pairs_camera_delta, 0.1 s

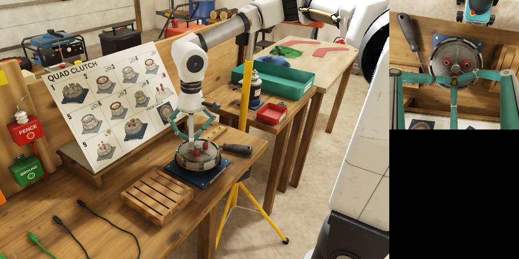R -11 56 899, 0 84 55, -86 28 -43, 14, tips 0 -13 166, 13 7 167, -12 6 167. Base. Camera 591, 0 -84 -54

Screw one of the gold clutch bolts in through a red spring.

position x=+1 y=+2 z=+1 rotation rx=-0.1 ry=-9.1 rz=-5.9 grip=-1 index index_x=+0 index_y=+0 index_z=+0 middle middle_x=-1 middle_y=-1 middle_z=+0 | base forward=+0 left=+0 turn_left=+0.0
